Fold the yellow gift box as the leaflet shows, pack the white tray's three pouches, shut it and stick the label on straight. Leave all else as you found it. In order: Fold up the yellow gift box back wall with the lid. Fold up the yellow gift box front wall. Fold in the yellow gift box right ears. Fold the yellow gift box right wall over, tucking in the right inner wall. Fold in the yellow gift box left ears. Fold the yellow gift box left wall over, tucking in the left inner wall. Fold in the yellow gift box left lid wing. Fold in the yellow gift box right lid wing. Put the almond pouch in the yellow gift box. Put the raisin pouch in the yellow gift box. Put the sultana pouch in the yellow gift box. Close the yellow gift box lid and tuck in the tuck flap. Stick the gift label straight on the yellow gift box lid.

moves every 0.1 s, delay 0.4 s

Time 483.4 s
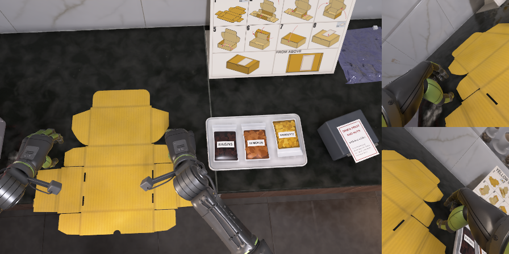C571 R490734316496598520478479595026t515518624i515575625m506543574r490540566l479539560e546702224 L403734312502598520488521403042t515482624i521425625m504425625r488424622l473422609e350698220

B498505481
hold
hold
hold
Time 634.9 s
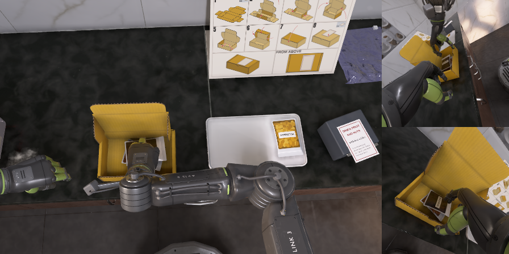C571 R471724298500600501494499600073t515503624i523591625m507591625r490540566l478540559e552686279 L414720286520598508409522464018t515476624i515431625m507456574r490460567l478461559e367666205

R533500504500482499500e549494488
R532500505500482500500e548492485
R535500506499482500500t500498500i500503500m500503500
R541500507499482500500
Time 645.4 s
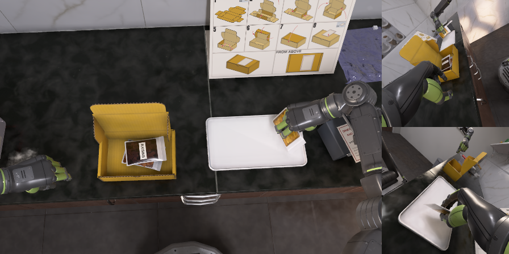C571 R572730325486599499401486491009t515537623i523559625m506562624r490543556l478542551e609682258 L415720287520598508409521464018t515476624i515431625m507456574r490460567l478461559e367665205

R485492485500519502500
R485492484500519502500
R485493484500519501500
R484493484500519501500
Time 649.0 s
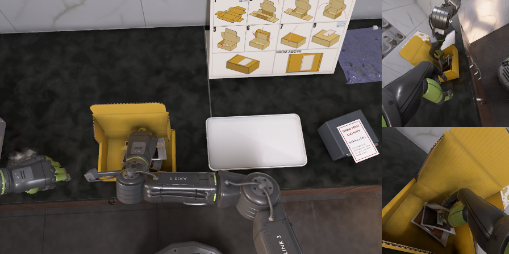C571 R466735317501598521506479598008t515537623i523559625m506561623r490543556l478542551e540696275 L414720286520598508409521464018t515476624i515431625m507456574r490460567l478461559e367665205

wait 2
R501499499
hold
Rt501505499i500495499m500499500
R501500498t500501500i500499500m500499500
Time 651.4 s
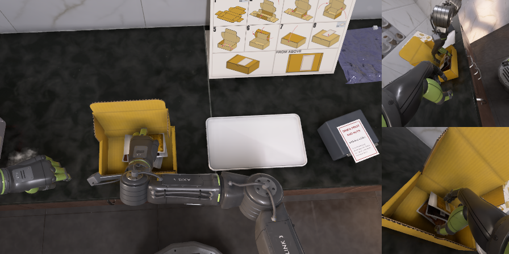C571 R466737313501599514502486599073t515503624i524591625m506591625r490540566l478539559e543698274 L414720287520598508409521464018t515476624i515431625m507456574r490460567l478461559e367666206

R501500497497499500500
R501500496
R500492495496499501500e499492503
R497474495493497500500t501499500m500499501e496485505
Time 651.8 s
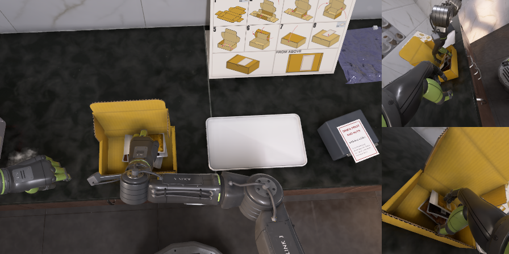C571 R466737311501600509501491600073t515503624i524591625m507591625r490540566l478539559e542698274 L414720287520598508409521464018t515476624i515431625m507456574r490460567l478461559e367666206

R497462493495496500500e495482506
R500465487502495500500e501486505
R504471482508495501500e506490504
R507474480509495501500
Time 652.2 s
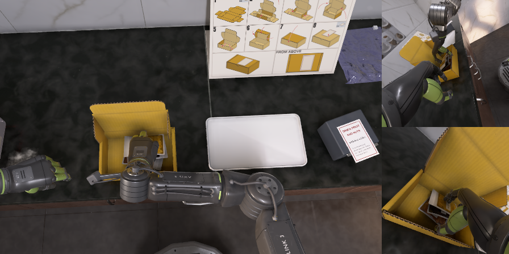C571 R465733310500600503499497600073t515503624i524591625m507591625r490540566l478539559e542695276 L414720287520598508409521464018t515476624i515431625m507456574r490460567l478461559e367665205

R506479484507496500500t499500500
R503489492
R501497498501500500500
hold
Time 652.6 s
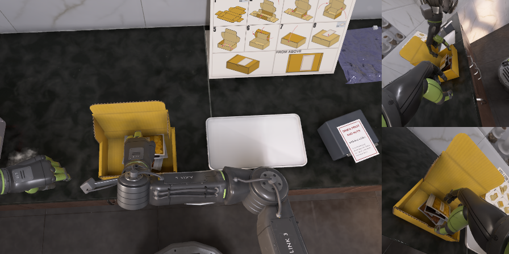C571 R466718302499599512490488599073t516503625i524591625m507591626r490540566l478539559e544690277 L414720286520598508409521464018t515476624i515431625m507456574r490460567l478461559e367665205

hold
Ri500501501m500500499
Rt500497500i498504501m499491498
Rt500492500i495509500m498468484
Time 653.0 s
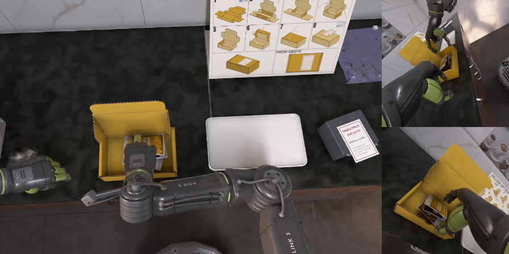C571 R466717302499599514490486598073t515503625i524591625m507591626r490540566l478539559e545689278 L414720287520598508409521464018t515476624i515431625m507456574r490460567l478461559e367665206

Rt500488499i493512499m499458465
R501499499t501488498i494510498m501466454
hold
Rt500496499
Rm500499495
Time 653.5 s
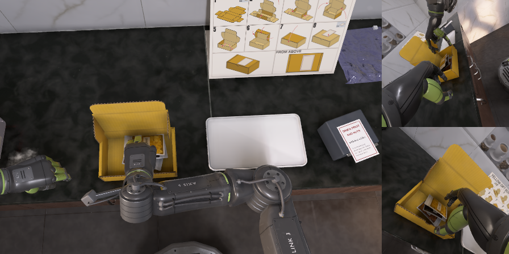C571 R467717302499599514490486598069t515493624i518603625m505552600r490540566l478539559e545689278 L414720286520598508409521464018t515476624i515431625m507456574r490460567l478461559e367665206

hold
hold
hold
hold
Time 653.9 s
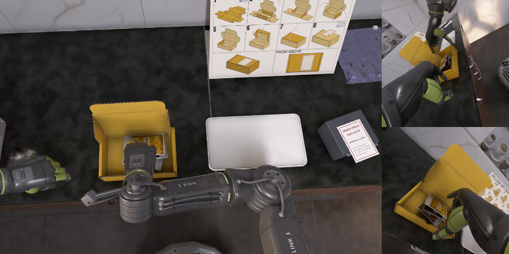C571 R466717302499599514490486598072t515487623i516606624m506544575r490540566l478539559e545689278 L414720286520598508409521464018t515476624i515431625m507456574r490460567l478461559e367665206

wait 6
R501495499501500500500t500503501i499497501 L504499501
R500476500507497501500t500518502i499483502 L521504510500503501500
R498455501513494502500 L540509519499506502500t500499500
R498446503516494503500i500488500e500472506 L550512523499507503500t500495499i500504499m500500499r500500499
R497447505515495503500t500509499i500491499e498470505 L547515523500507503500t500499500i500499500m499500500
R493448511510496502500t500510500i500490500e493470503 L531529516500508502500t500496500i500503500m500500499e516509537
R488451518505498501500t500513500i500488500e489471501 L513542507500508500500i500502501m500500501e513515526
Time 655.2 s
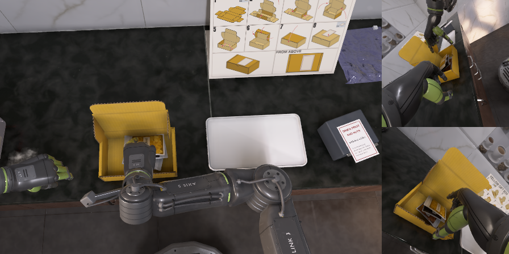C571 R466710302498598521487479597057t515497625i515595626m506544575r490540566l478539559e545685279 L420722290519598507408521467018t515476624i515431625m507456574r490460567l478461559e369665214

R484461528503500501500t500512500i500488500 L502530502501505500500t500497500e508513514
R481473536503500501500t500509500i500495500 L500509500t500497500i500504500
R481483543t500502500i500495500e486477497 Lt500497500i500506500
R483492544502500501500t500502500i500495500e489470496 L501499498500500500500t500497500
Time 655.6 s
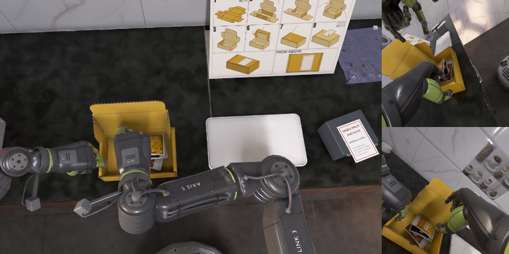C571 R462685309493592538482461590033t515513625i515579626m506544575r490540566l478539559e543672281 L436735298517598503404517479012t515472624i515433625m506456574r490460566l478461559e376669230

R491506527503500501500t500504500i500494500e496479498 Lt500497500i501505500
R498521507503500501500e503491500 Lt500497500i500501499
R502529499503500501500t500504499i500496499e505498501 Lt500497500
R503529498502500501500t501510498i501490498m500500497r500500498l501500499e504505501 Lt500497501i500499500
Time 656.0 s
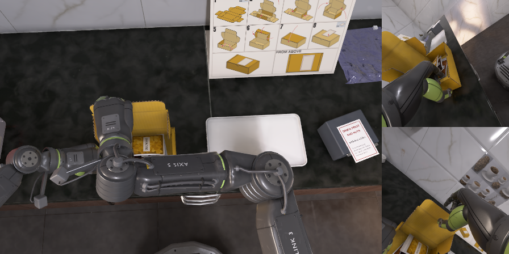C571 R453677326493591541482459589022t515521625i515572626m506543574r490540566l478539559e537661279 L436738298517598504403517481007t515469624i515438626m506456574r490460566l478461559e377670231

R501516497t500501500i499500500m501500500r499500500l501500501 Lt500497500
R501505498i500502501m500500501 L501500499t500496500i500499500
Rr500500501 L501504499t500495500
Ri500502500 L501508499
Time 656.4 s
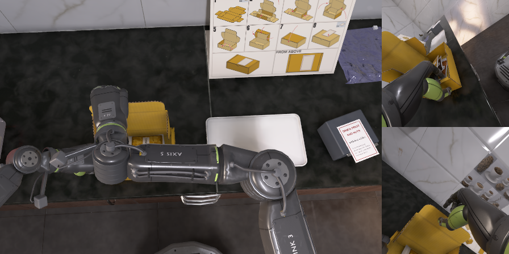C571 R453687329492589544482455587012t515527624i515565625m506543574r490540566l478539559e539659280 L436738298517598504403517481003t516465624i515439625m506456574r490460566l478461559e377670231

L501509499t500494497i501507498m499500500
Lt502481491i503520493m500500498r500500498l501500498
Lt504468483i506530485m500500497r500500497
Lt505463480i507531483m500500497l501499497
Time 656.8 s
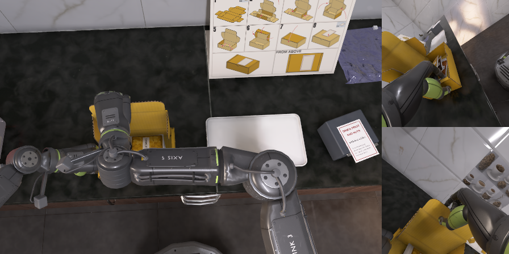C571 R453689328491589544482455587014t515526624i515567626m506543575r490540566l479539560e539659280 L436738298517598504404518481001t515463625i516438625m506456573r490460566l478461559e377670231

Li506530483m500500497r500500497
Lm500500497r500500497l500500498
R501499499501500500500t500506500i500496500 Lt505465481m500500497l500500498
R501499498502500501500 Lm500500497r500500497l500500498
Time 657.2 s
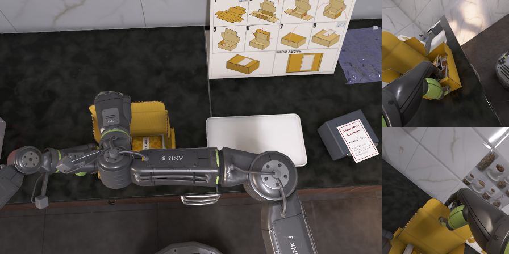C571 R453689328491589544482455587015t515526624i515568625m506544575r490540566l479539560e539660280 L436739299517598504403518481000t515461624i516443624m506454569r490460563l479461557e377671231

R501499497502500501500t500506500i500495500
R501499497502500501500t500505500i500495500 Li506531482m500501498r500499497l500499498
R500499497502500500500t500504500i500495500
R500499497502500500500t500505500i500495500
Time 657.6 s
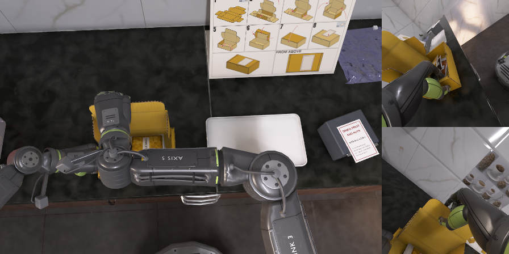C571 R453689328491589545482454587011t515528625i515566625m506544575r490540566l479539560e539660280 L436739299517598504404518481000t515460623i517443624m506454566r490460561l479460555e377671231

R500499497503500501500t500505500i501495500 Lt505467482m500500499r499499499l500499498
R501500497t500505500i501495500
R502501495505500501500t500505500i501494500
R502502492511500502500t500503499i500497499 Lr500499499
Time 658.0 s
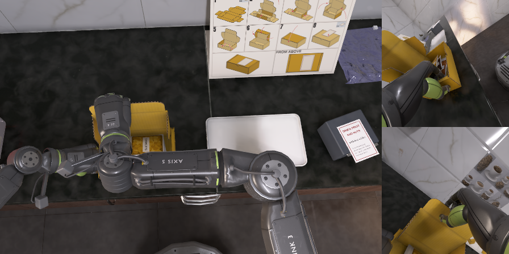C571 R452689327491587548482451585001t515535625i516560626m506543575r490540566l479539560e539660280 L436739299517598504404518481000t515460623i516442624m506455564r490459558l478459552e377671231

R502503489515500503500t501509496i502490496m500500498r500500498l500500498
R502505489516500503500t502515494i503484493m500500497r500500497
R502506489516500503500t502517493i503483493m500500497l501500497
R502507489517500504500i502485494m500500497r500500497e496518500
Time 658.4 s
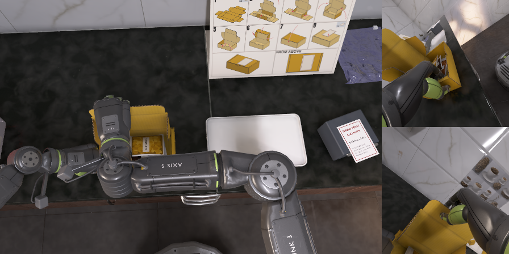C571 R452689325489582556483443580000t515538625i516557627m506543575r490540566l479539560e539661280 L436739299517598504404518481000t515460623i516442624m506454563r490458557l478458551e377671231

R502509490517500504500m500500497r500500497l501500497e496526499 Le501504501
R502511490517500503500m500500497r500500497e496530498
R502514490517501503500m500500497r500500497l500500498e494532496
R502519489518501504500t502514495m500500497r500500497l500500498e495534495
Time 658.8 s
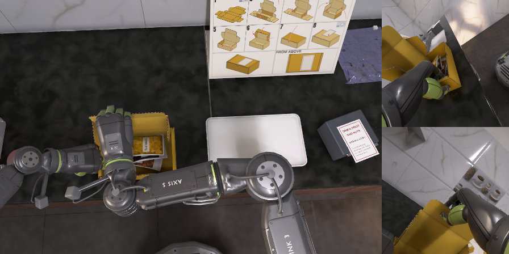C571 R453690321485565574487424564000t515540624i517555625m506544571r490540563l479539557e539666280 L436739299517598504404518481000t515460623i516442624m506454563r490458556l478458551e377671231

R502521490518500504500e495535493 Le501499501
R502523492515500503500t502510496m500500497r500501498l500501498e497534492
R502520495510500501500t502507497i503482493m500500497l500501498e498526493
R501513499505500500500e500514496
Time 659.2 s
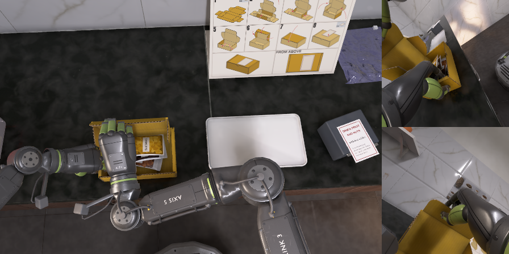C571 R453693317483546587491411546000t515543623i517556625m506544568r491540560l479540555e537679279 L436739298517598504404518481000t515460623i516442624m506454563r490458556l478458551e377672231

R501506502m500501498r499501499l500501499
Rl500501499
Ri501481492m500501499r499501499
Rr500502499 Lt506469484i506531483r500499500
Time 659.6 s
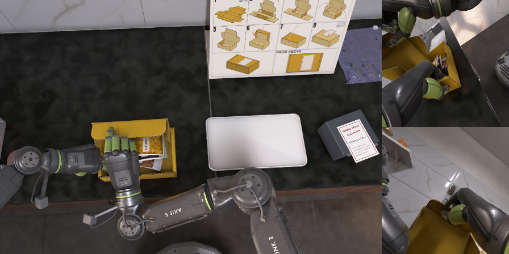C571 R453699313481527594495404526000t516545622i518558626m506544564r491541557l479541552e536689276 L436739298517598504404518481000t515460623i516442624m506454563r490458556l478458551e377671231

R501503501 L500505499500500499500t503484494i503516494
Re502505499 L500503498500500497500t500501500i499500500r500501500
R503502502e504509498 L499502498500500496500t499502500i499498500r500501500
R504502501e505509498 L499501498500500496500t499504500i499496500
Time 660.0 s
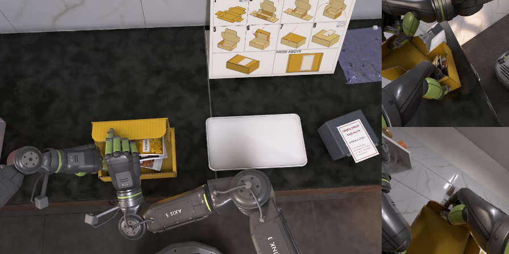C571 R453699313480526594495404526000t515544622i516557625m506545563r490541556l478542551e536689276 L436739299517598504404518481000t515460623i516442624m506454563r490458556l478458551e377671231

R504502501e503506499 L499499498501500496500t500511500i500493500m500501503r500501502l500501502
Re502504499 L499498499501500496500t501508501m500501505r500501504l500501503
L499491499501500493500t501509501i500491501m500502509r500501503l501503504
L499482499502500488500i499497501m500500507r500501506l501501505e496511490
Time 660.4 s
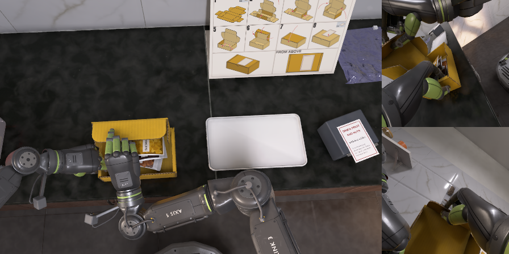C571 R453699313480527594495404526000t516544622i516557625m506545563r490543556l478542551e537692276 L436739298523597504405523481001t515463623i516439625m506454563r490458556l478458551e376672230

L497478498503500485500t500503500i499500500m500500503e495516487
L496477498504500484500t500502500i500502500m500500502r500500504l500500503e496516488
R504505497500501500500 L487477501504496485500t500513500i500490500r500500502e495514484
R505509490502501500500e500516494 L474479505504490487500t500509500i500492500r500500502l500500502e494514480
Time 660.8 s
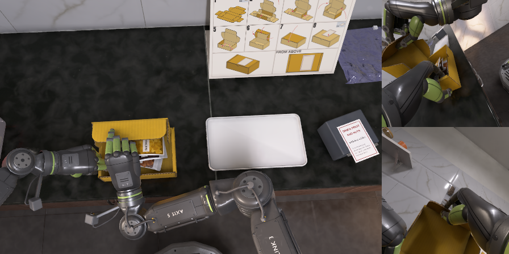C571 R453699313480527594495404526000t516543623i516556625m506545563r490543556l478542551e538692276 L435736298531595506407532481014t515472624i516430625m506456570r490459560l478461554e375675227

R504511485503501500500e501525490 L465482507503487488500t500512500i500489500m500500501e494514478
R504512485502501500500e502526489 L464483507502486489500t500513500i500488500e495512481
R504512486502501500500e502524489 L476487507497487491500e498510488
R504512487502501500500e502523488 L492495507490490494500e501509496
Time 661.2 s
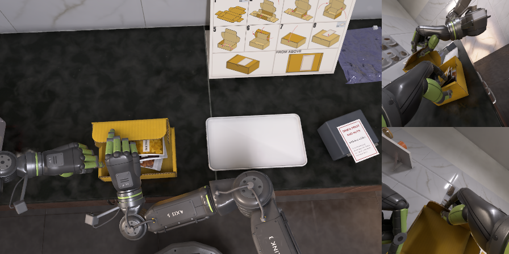C571 R453699312480526595495403525000t516543623i516556625m506545563r490543556l478542551e538695275 L431726299551585513417553480023t515480624i515426626m506456573r490460565l478461558e373681219

R504510491e501517491 L501500508485491495500e503509502
R504506497e501509495 L503501508484491496500e503509503
Re500503498 L503501507484491496500e503508502
R502502501 L503500507484491496500e503507503
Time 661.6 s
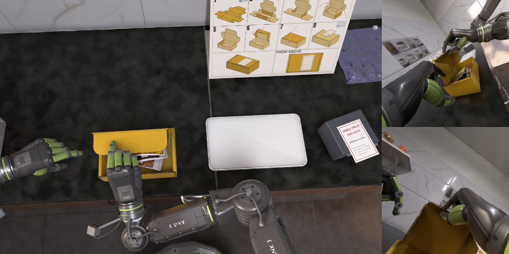C571 R454703305480521596496402521000t516542623i516556625m506545563r490543556l478542551e539705270 L418720302559577523432563464044t515493624i515413626m506456574r490460566l478460559e372686214

L502500507484491496500e503506504
L502500506484492496500e502501505
L502501506485492497500
L502501507485491497500
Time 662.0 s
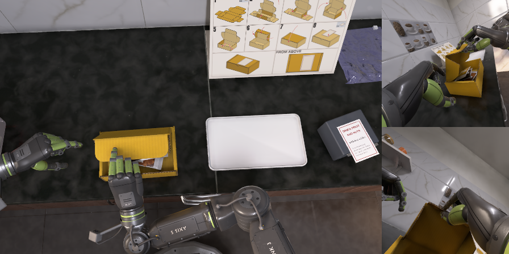C571 R454705303480520596496402520000t515542623i516556625m506545563r490543556l478542551e539707269 L419721306562577512442556441045t515495624i515412626m506456574r490460566l478460559e373689215

L502501507484491496500
L502500507484491496500
L502501507484491496500
L502501506484492496500
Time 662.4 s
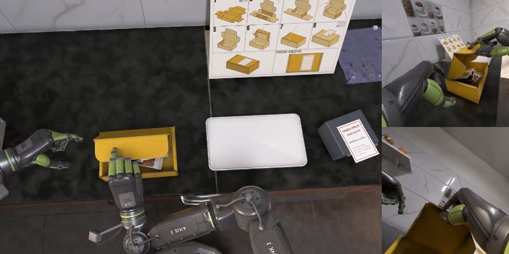C571 R454705303480520596496402520000t515542623i516556625m506545563r490543556l478542551e539707269 L420722308565576502453542422045t515495624i515412626m506456574r490460566l478460559e374689217

L502500506484492496500
L502501506484491496500
L502501506485491497500
L502501506485492497500
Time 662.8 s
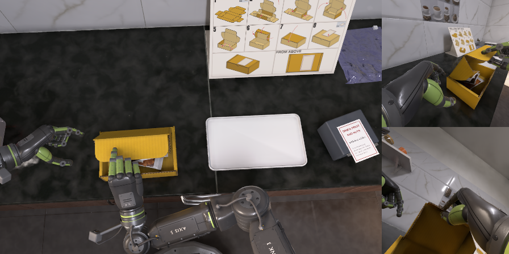C571 R454705303480520596496402520000t515542623i516556625m506545563r490543556l478542551e539707269 L420722312571570492469521407045t515495624i515412626m506456574r490460566l478460559e374687220

L502501507484492496500e503492509
L503501507484491496500e503493510
L502501506484491496500
L502502505484492496500
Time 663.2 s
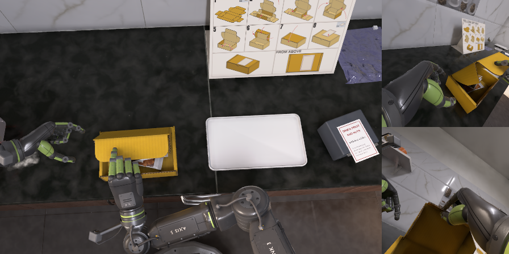C571 R454705303480520596496402520000t515542623i516556625m506545563r490543556l478542551e539707269 L421723314576564486480502402045t515495624i515412626m506456574r490460566l478460559e375686224

L502501506484492497500
L502501506484491497500
L502501506485491496500
L502501505484492496500
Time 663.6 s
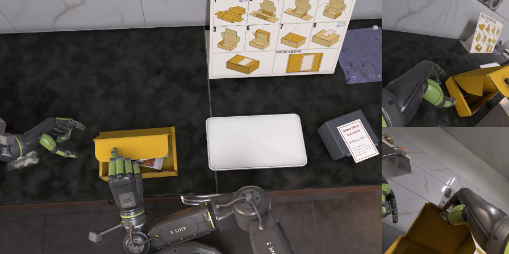C571 R454705303480520596496402520000t515542623i516556625m506545563r490543556l478542551e539707269 L422724317582554482492478403045t515495624i515412626m506456574r490460566l478460559e377683228

L502501506484491496500
L503501506484491496500
Rt500510497i503482493 L502502505484492497500
L502501505484492497500
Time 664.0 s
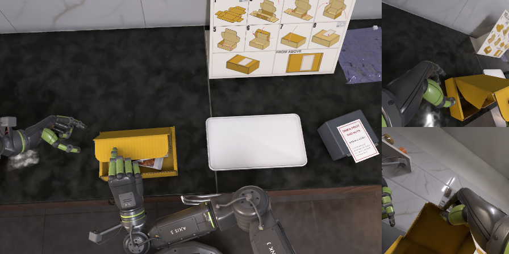C571 R454705303480520596496402520000t515542623i516556625m506545563r490543556l478542551e539707269 L422725320588543481504453412045t515495624i515412626m506456574r490460566l478460559e379682232

L502501505485491496500e507495511
Rt501511496 L502501505484491496500
L502501505484492496500
L503502505484492496500
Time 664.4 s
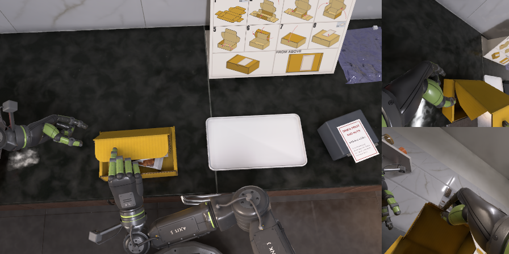C571 R454705303480520596496402520000t515541623i516555625m506545563r490543556l478542551e539707269 L423725322592535482510435425045t515495624i515412626m506456574r490460566l478460559e382681237

L503501505485491496500
L502501505485491496500
L505501504485492497500
L509501504486493497500
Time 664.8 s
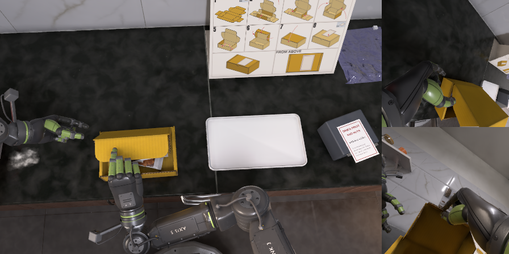C571 R454705303480520596496402520000t515541624i516555625m506545563r490543556l478542551e539707269 L423726325596525488514418445045t515495624i515412626m506456574r490460566l478460559e386680242

L522500503490495498500
L540500501495498499500
L538499499e501497502
L519499499
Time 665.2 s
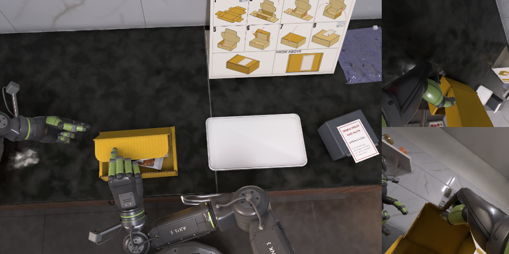C571 R454705303480520596496402520000t515541624i516555625m506545563r490543556l478542551e539707269 L425727328598518495515407467045t515495624i515412626m506456574r490460566l478460559e391680247

L504498500500500500500
hold
hold
Rt503522490i506472485m500500501 L503499495501499500500
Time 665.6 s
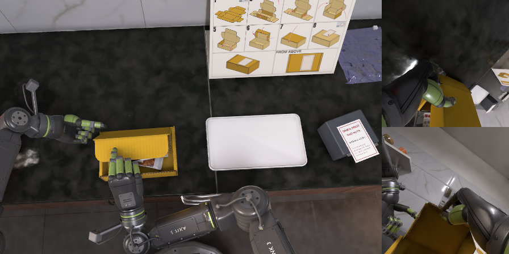C571 R454705303480520596496402520000t515541624i516555625m506545563r490543556l478542551e539707269 L438727328599516497515405474045t515495624i515412626m506456574r490460566l478460559e391679248

Rt504529484i507466479 L505499490503498501500
R502504500497500499500t502515494i503483492m500500501 L504499490504499501500
R502506498494499498500t500499500i500501500m500500499e504506497 L503499494503500500500
R503508498492499498500t500496500i500503500m500500499e505508496 L502499498502500500500
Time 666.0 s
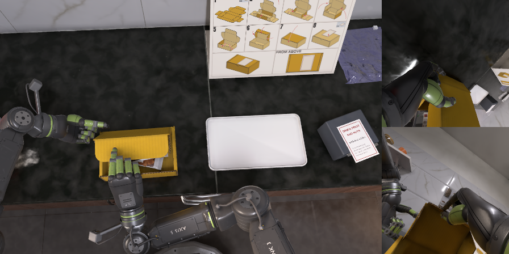C571 R454705303480520596496402520000t515541624i516555625m506545563r490543556l478542551e539707269 L438727328599516497515405474045t515495624i515412626m506456574r490460566l478460559e391679247

R503509498492499498500t500498500i500501500 L501499499502500500500
R502508498492500498500t500497500i500499499 L501499499502501501500
R502507498492500498500t500498500i500498499 L501499498503501501500
R503508498492499498500t500491501i499503499m500500502r500498503l501498502 L501499498504501501500
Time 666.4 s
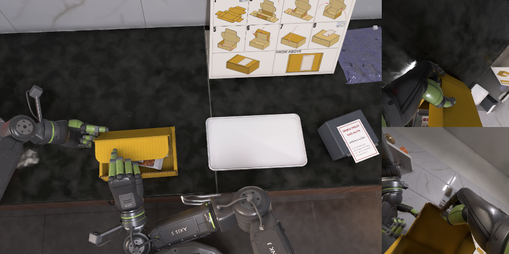C571 R454706302480525595495403525000t515542623i516558625m506545563r490543556l478542551e540709268 L439727325599517499516406470045t515495624i515412626m506456574r490460566l478460559e387679243

R503509499492500498500t500494501i500501499m500499507r500498506l500498505 L501500498503501501500
R503509500493501498500t500490501i500505499m500499505r500500505l501498505 L502499498504501501500
R502509501493501498500t500496500i500499499m500497505r500500503l500499503 L501499498505501501500
R502510501493500498500t500492500i500503499m500498504r500500502l500500502 L501500497505501501500
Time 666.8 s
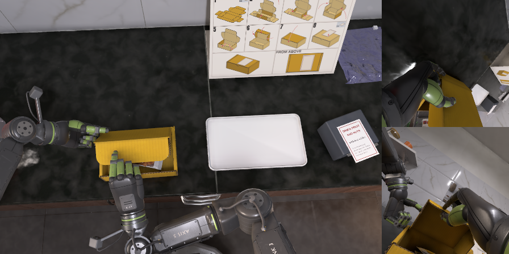C571 R455709300479537590492407536003t515537624i515565626m506545563r490542557l478541551e541711267 L439727325598518499516408465045t515495624i515412626m506456574r490460566l478460559e386679242

R502509500493500498500t500496500i500499499m500499504r500500502l500500502 L502500497505501501500
R502510500493500498500t500493500i501502499m500502504r500500502 L501500498504501501500
R502510500494500498500t500495500r500500502l500500502
R502511500494501498500t500494500i501501500m500501502
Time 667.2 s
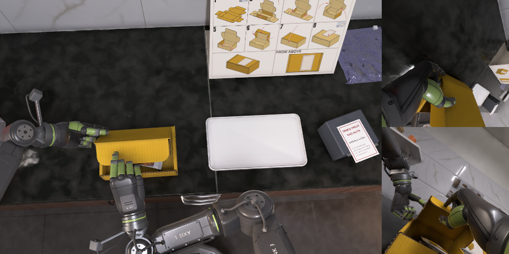C571 R455713299480545587490411544014t515528624i514573625m506542570r490541562l478539556e542712266 L439727324598519499517410459046t515495624i515412626m506456574r490460566l478460559e385680240

R502511499494501498500t500494500i501499500r500500502 Lt498500500i499500499
R502511499494500498500t500495500i501498500r500499501l501500501e500501500 L501499499
R502511499494500498500r500499501
R502509500i501494500
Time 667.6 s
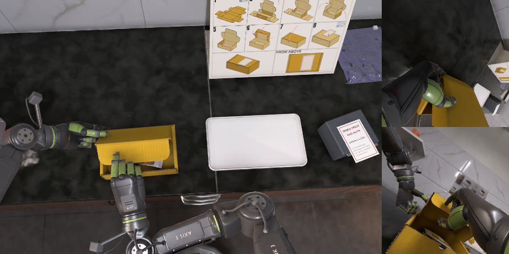C571 R455716298481552583489415551026t515521624i515581625m506544574r490541564l478539559e542713265 L439728324598520499517412456046t516495624i516412626m506456574r490460566l478460559e384680239

R501506501497500499500i501492501 Lt501500500
Ri501492501
hold
Ri500495500 Li499500501
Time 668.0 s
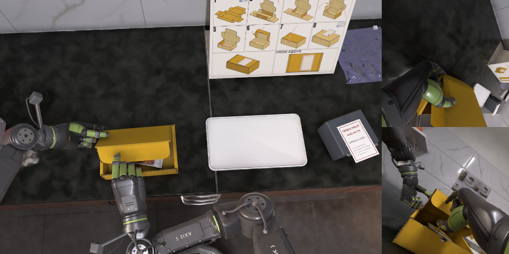C571 R456719297482557580487418556032t514517624i515583625m506544574r490540566l479539560e542714265 L439728324598520498517412456046t515495624i515412625m506456574r490460566l478460559e384680239

Lt499500500
hold
R502508498496501499500 L502500496506501501500
R503516494492501498500i500498500 L502501493512502502500t499498500i500501500
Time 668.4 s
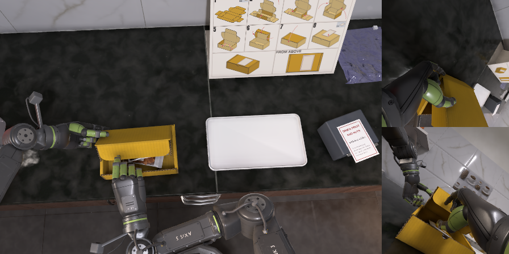C571 R455720297481558579487419557029t514517624i516577625m506544574r490540566l479539560e542714265 L439728324598520499517412456046t516495624i515412625m506456574r490460566l478460559e384680239

R502519491492500498500i500499500 L502502491516503503500t499493500i500505500m500500499r500500499l501500499
R502517492494500498500 L502503492517503504500t499489500i501510500m500500497r500500497l501500497
R502515493495500499500i500501500 L502503493516503504500
R502511494495500499500i500502500e499502497 L502503493515502503500t498493500i500507500m500500497r500500497
R502508494i499503500e499501499 L502503493514502503500t497497500m500500497r500500497l500500498
